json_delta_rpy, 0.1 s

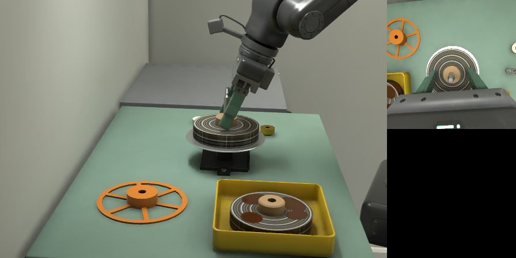R 421 209 95, 35 14 -93, 36 -93 0, 69. Camera 45 1160 441, 40 -85 -34, -90 -43 2

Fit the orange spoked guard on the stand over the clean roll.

{"arm": {"position": {"x": -0.1, "y": -0.2, "z": 13.7}}}
